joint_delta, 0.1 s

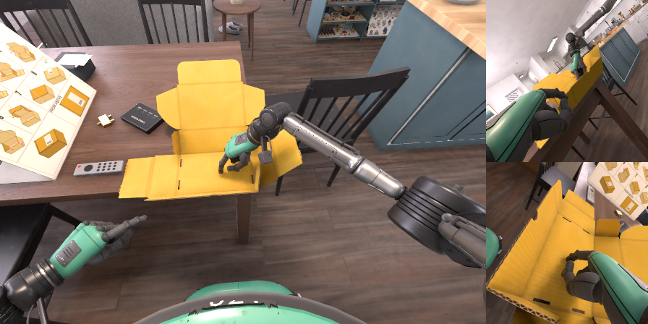R joints 44 24 -54 82 62 -68 -39, 475 -31 770, -3 -14 -99, 19 97 -14, 0, tips 33 78 95, 29 110 121, 6 40 64, -10 38 58, -22 37 55. L joints -47 29 19 115 123 -42 -105, 287 260 785, 45 -38 -81, -59 55 -59, 0, tips 33 -78 95, 28 -110 121, 5 -40 64, -10 -38 58, -22 -38 54. Torso joints 279. Base. Head -4 50. Camera 111 -4 1323, 57 -5 -82, -7 -100 1

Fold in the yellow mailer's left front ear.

R506492481480477485507501t500500500i497475505m500500500r500500500l501500500 L529439522498421450546500t500500500m500500500r500500501l500500500 B500500500 E500500
